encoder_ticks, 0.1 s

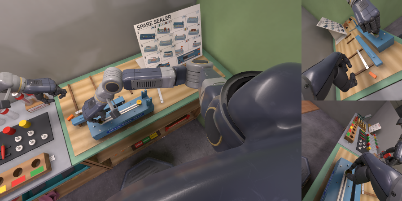R joints 29 57 -91 95 68 -56 -19, 405 46 111, 1 0 -100, 14 99 0, 2, tips 15 35 125, 16 59 126, 6 44 75, -10 40 66, -21 39 59. L joints 33 72 -80 49 106 -77 -80, 579 172 135, -1 0 -100, 0 100 0, 8, tips 17 -30 106, 18 -63 107, 7 -43 74, -10 -40 66, -21 -39 59. Torso joints 618. Base. Head -30 60. Camera 92 -33 682, 43 -25 -87, -50 -87 0
2376,2700,1016,3130,2826,1406,1829,2,15,35,125,16,59,126,6,44,75,-10,40,66,-21,39,59,2423,2864,1140,2602,3257,1168,1132,8,17,-30,106,18,-63,107,7,-43,74,-10,-40,66,-21,-39,59,618,0,0,2048,1706,2730

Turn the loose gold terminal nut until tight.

2371,2700,1020,3107,2860,1404,1780,2,15,35,125,15,60,126,6,44,75,-10,40,66,-21,39,60,2422,2863,1141,2600,3257,1168,1131,8,17,-30,105,18,-63,107,7,-43,74,-10,-40,66,-21,-39,59,618,0,0,2048,1706,2730
